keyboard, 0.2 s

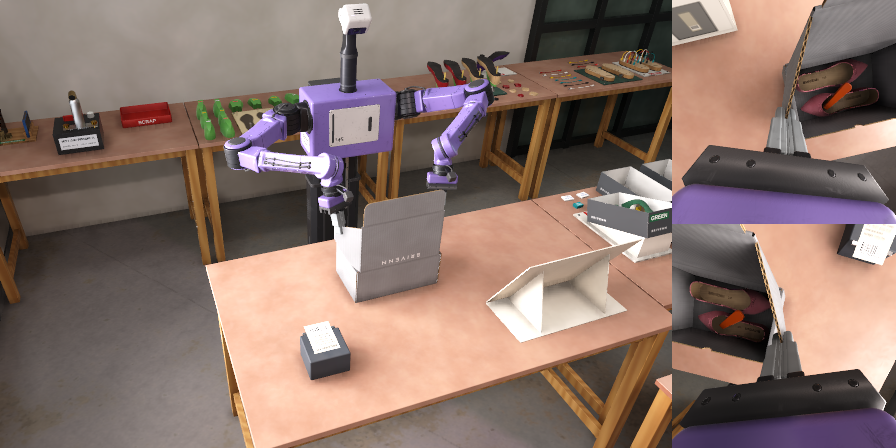R 24 1005 1460, 18 96 -20, -72 -1 -70, 2. L 361 1005 1587, -1 96 -27, -100 0 5, 2. Base. Camera 1255, 1 56 83, 100 -1 0

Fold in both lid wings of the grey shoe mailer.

R> d15 f2 w13 k1 e12 l1 x2 L> a20 f2 s1 k2 q12 x2
